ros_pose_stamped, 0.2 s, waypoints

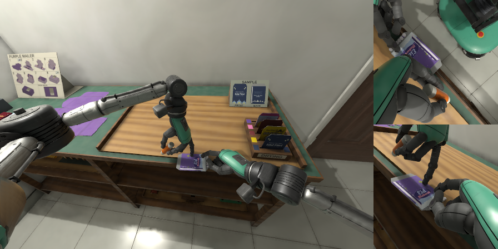R 434 43 768, -2 47 -88, 75 59 30, 0, tips 33 78 95, 28 106 122, 5 40 64, -10 37 58, -22 38 55. L 441 209 828, -20 61 -77, 12 80 59, 12, tips 16 -32 124, 21 -59 127, 4 -58 126, -23 -136 106, -20 -37 55. Base. Head 18 29. Camera 189 29 1206, 69 27 -67, 30 -95 -7
right_pose: {position: {x: 0.4339, y: 0.0434, z: 0.7681}, orientation: {x: -0.396, y: -0.885, z: -0.218, w: 0.110}}
right_gripper: {position: 0.0000}
right_thumb: {thumb_x: 0.0329, thumb_y: 0.0780, thumb_z: 0.0946}
right_index: {index_x: 0.0279, index_y: 0.1055, index_z: 0.1224}
right_middle: {middle_x: 0.0052, middle_y: 0.0402, middle_z: 0.0642}
right_ring: {ring_x: -0.0098, ring_y: 0.0373, ring_z: 0.0583}
right_little: {little_x: -0.0222, little_y: 0.0377, little_z: 0.0549}
left_pose: {position: {x: 0.4412, y: 0.2089, z: 0.8284}, orientation: {x: -0.025, y: -0.941, z: -0.319, w: 0.114}}
left_gripper: {position: 0.0118}
left_thumb: {thumb_x: 0.0158, thumb_y: -0.0316, thumb_z: 0.1239}
left_index: {index_x: 0.0211, index_y: -0.0592, index_z: 0.1270}
left_middle: {middle_x: 0.0040, middle_y: -0.0576, middle_z: 0.1257}
left_ring: {ring_x: -0.0232, ring_y: -0.1360, ring_z: 0.1056}
left_little: {little_x: -0.0204, little_y: -0.0373, little_z: 0.0547}
base: {forward: 0.0000, left: 0.0000, turn_left: 0.000}
head: {pan: 0.315, tilt: 0.511}

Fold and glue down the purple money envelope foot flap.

right_pose: {position: {x: 0.4263, y: 0.0148, z: 0.7697}, orientation: {x: -0.396, y: -0.885, z: -0.218, w: 0.111}}
right_thumb: {thumb_x: 0.0329, thumb_y: 0.0785, thumb_z: 0.0946}
right_index: {index_x: 0.0289, index_y: 0.1089, index_z: 0.1212}
right_middle: {middle_x: 0.0052, middle_y: 0.0396, middle_z: 0.0648}
right_ring: {ring_x: -0.0099, ring_y: 0.0372, ring_z: 0.0582}
right_little: {little_x: -0.0217, little_y: 0.0381, little_z: 0.0552}
left_pose: {position: {x: 0.4403, y: 0.2101, z: 0.8235}, orientation: {x: -0.027, y: -0.935, z: -0.332, w: 0.122}}
left_gripper: {position: 0.0000}
left_thumb: {thumb_x: 0.0165, thumb_y: -0.0429, thumb_z: 0.1207}
left_index: {index_x: 0.0206, index_y: -0.0507, index_z: 0.1239}
left_middle: {middle_x: 0.0041, middle_y: -0.0529, middle_z: 0.1233}
left_ring: {ring_x: -0.0249, ring_y: -0.1373, ring_z: 0.1043}
left_little: {little_x: -0.0202, little_y: -0.0367, little_z: 0.0553}
base: {forward: 0.0001, left: -0.0001, turn_left: 0.000}
